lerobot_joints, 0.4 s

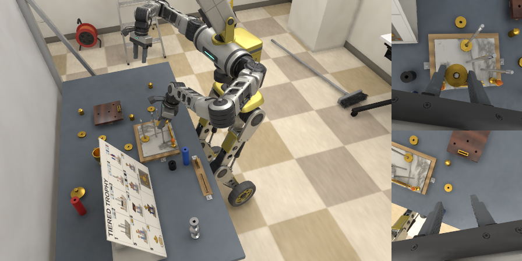R joints 109 84 -82 134 -80 93 34, 336 -289 293, 28 9 -96, 31 -95 0, 50. L joints 101 33 -108 123 -114 63 67, 409 44 160, 37 -22 -90, -51 -86 0, 40. Torso joints 388. Base. Camera 735 944 1106, -34 -60 -73, -85 52 -4
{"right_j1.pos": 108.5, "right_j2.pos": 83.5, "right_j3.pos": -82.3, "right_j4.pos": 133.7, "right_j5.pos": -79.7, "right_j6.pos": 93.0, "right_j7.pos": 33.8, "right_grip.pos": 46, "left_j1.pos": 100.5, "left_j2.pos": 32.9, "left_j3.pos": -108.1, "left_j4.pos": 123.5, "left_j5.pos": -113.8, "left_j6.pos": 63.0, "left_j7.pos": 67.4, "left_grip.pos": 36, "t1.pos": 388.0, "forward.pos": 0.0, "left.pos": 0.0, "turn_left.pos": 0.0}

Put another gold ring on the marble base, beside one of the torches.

{"right_j1.pos": 108.5, "right_j2.pos": 83.6, "right_j3.pos": -82.3, "right_j4.pos": 133.7, "right_j5.pos": -79.8, "right_j6.pos": 93.0, "right_j7.pos": 33.8, "right_grip.pos": 46, "left_j1.pos": 96.1, "left_j2.pos": 31.6, "left_j3.pos": -111.9, "left_j4.pos": 121.9, "left_j5.pos": -121.0, "left_j6.pos": 60.3, "left_j7.pos": 70.2, "left_grip.pos": 1, "t1.pos": 388.1, "forward.pos": 0.0, "left.pos": 0.0, "turn_left.pos": 0.0}
